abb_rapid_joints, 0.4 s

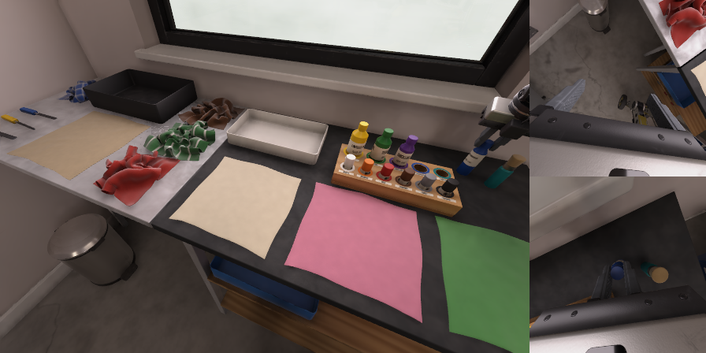R joints 85 71 -87 56 -100 70 28, 492 -642 103, 27 -23 -94, -66 -75 0, 21. L joints 102 107 -79 127 93 -97 -150, 294 441 208, 25 5 -97, 17 -99 0, 110. Torso joints 442. Base. Head -8 45. Camera 121 -11 438, 70 -10 -71, -14 -99 0
T_ROB_R: MoveAbsJ [85.3,71.1,-86.7,55.7,-100.1,69.6,27.8], vmax, fine, tool0;
T_ROB_R: g_MoveTo 20.8;
T_ROB_L: MoveAbsJ [102.1,106.6,-78.7,126.8,93.4,-97.5,-150.3], vmax, fine, tool0;
T_ROB_L: g_MoveTo 110.0;
Set_torso [442.2];
Set_base [0.0,0.0,0.0];
Set_head [-7.9,45.0];

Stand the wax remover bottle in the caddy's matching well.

T_ROB_R: MoveAbsJ [87.7,71.2,-85.9,56.0,-101.1,72.6,27.4], vmax, fine, tool0;
T_ROB_R: g_MoveTo 15.0;
Set_base [0.1,0.0,0.0];
